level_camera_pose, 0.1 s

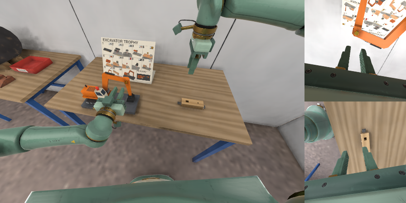R 164 246 381, -1 100 1, 14 -1 99, 35. L -156 336 340, 14 0 99, -99 0 14, 23. Base. Camera 557, 0 78 63, 100 0 0
R541562345499600501514499599035 L461584335514500599401500514023 B500500500

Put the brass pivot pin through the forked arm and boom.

L461584335514499599401500514023
